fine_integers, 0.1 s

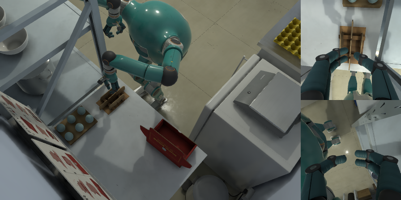R 283 -63 199, 8 0 -100, 97 -25 8, 18, tips 0 -18 130, 12 16 130, -12 17 130. L 504 166 118, 17 10 -98, 10 -99 -8, 13, tips 0 16 145, 12 -15 147, -12 -15 147. Base. Camera 843 804 1376, -33 -31 -89, -74 67 4
28253,-6255,19921,24355,18954,979,1761,0,-1814,12954,1152,1646,13011,-1152,1669,13026,50387,16642,11817,-30391,-1383,-2621,1329,0,1552,14524,1151,-1472,14689,-1151,-1501,14673,0,0,0

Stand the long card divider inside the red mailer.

28290,-6258,19907,24356,18956,973,1780,0,-1771,12954,1152,1668,13017,-1151,1691,13032,50512,16423,8875,-30436,-1171,-2657,1338,0,1581,14534,1151,-1518,14608,-1152,-1512,14597,-9,2,0
